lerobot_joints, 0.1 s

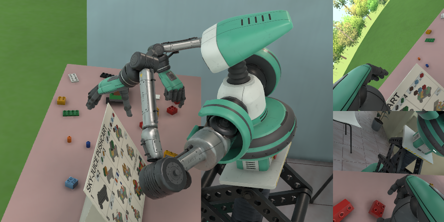R joints 94 64 -85 109 117 -102 -112, 387 -241 57, 0 -1 -100, -94 35 0, 36, tips 15 12 124, 15 82 125, 6 43 74, -10 40 66, -21 39 60. L joints 119 81 -59 130 93 -98 48, 416 269 322, 0 0 -100, -100 0 0, 96, tips 15 12 123, 21 -106 124, 4 -106 125, -12 -107 122, -28 -104 102. Torso joints 139. Base. Camera -177 1485 1251, 27 -78 -57, -92 -38 8
{"right_j1.pos": 93.6, "right_j2.pos": 64.3, "right_j3.pos": -84.5, "right_j4.pos": 109.0, "right_j5.pos": 117.2, "right_j6.pos": -102.1, "right_j7.pos": -111.8, "right_grip.pos": 37, "right_thumb_x.pos": 15.1, "right_thumb_y.pos": 11.7, "right_thumb_z.pos": 124.5, "right_index_x.pos": 14.9, "right_index_y.pos": 81.7, "right_index_z.pos": 125.0, "right_middle_x.pos": 6.4, "right_middle_y.pos": 43.5, "right_middle_z.pos": 74.0, "right_ring_x.pos": -9.6, "right_ring_y.pos": 40.3, "right_ring_z.pos": 65.9, "right_little_x.pos": -21.1, "right_little_y.pos": 39.0, "right_little_z.pos": 59.7, "left_j1.pos": 119.3, "left_j2.pos": 81.3, "left_j3.pos": -58.9, "left_j4.pos": 130.1, "left_j5.pos": 92.6, "left_j6.pos": -98.3, "left_j7.pos": 48.1, "left_grip.pos": 100, "left_thumb_x.pos": 15.1, "left_thumb_y.pos": 12.0, "left_thumb_z.pos": 123.1, "left_index_x.pos": 21.1, "left_index_y.pos": -105.7, "left_index_z.pos": 124.2, "left_middle_x.pos": 4.0, "left_middle_y.pos": -106.2, "left_middle_z.pos": 125.3, "left_ring_x.pos": -12.5, "left_ring_y.pos": -106.9, "left_ring_z.pos": 121.5, "left_little_x.pos": -28.1, "left_little_y.pos": -104.4, "left_little_z.pos": 102.2, "t1.pos": 138.9, "forward.pos": 0.0, "left.pos": 0.0, "turn_left.pos": 0.0}

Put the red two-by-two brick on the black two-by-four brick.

{"right_j1.pos": 91.8, "right_j2.pos": 64.2, "right_j3.pos": -85.0, "right_j4.pos": 107.8, "right_j5.pos": 115.7, "right_j6.pos": -100.4, "right_j7.pos": -113.6, "right_grip.pos": 30, "right_thumb_x.pos": 15.1, "right_thumb_y.pos": 16.6, "right_thumb_z.pos": 124.5, "right_index_x.pos": 14.9, "right_index_y.pos": 76.8, "right_index_z.pos": 125.0, "right_middle_x.pos": 6.4, "right_middle_y.pos": 44.3, "right_middle_z.pos": 73.3, "right_ring_x.pos": -9.7, "right_ring_y.pos": 40.5, "right_ring_z.pos": 65.9, "right_little_x.pos": -20.9, "right_little_y.pos": 39.0, "right_little_z.pos": 59.8, "left_j1.pos": 119.2, "left_j2.pos": 81.2, "left_j3.pos": -58.9, "left_j4.pos": 130.1, "left_j5.pos": 92.5, "left_j6.pos": -98.4, "left_j7.pos": 48.2, "left_grip.pos": 100, "left_thumb_x.pos": 15.1, "left_thumb_y.pos": 12.0, "left_thumb_z.pos": 123.1, "left_index_x.pos": 21.1, "left_index_y.pos": -105.7, "left_index_z.pos": 124.2, "left_middle_x.pos": 4.0, "left_middle_y.pos": -106.2, "left_middle_z.pos": 125.3, "left_ring_x.pos": -12.5, "left_ring_y.pos": -106.9, "left_ring_z.pos": 121.5, "left_little_x.pos": -28.1, "left_little_y.pos": -104.4, "left_little_z.pos": 102.2, "t1.pos": 138.9, "forward.pos": 0.0, "left.pos": 0.0, "turn_left.pos": 0.0}
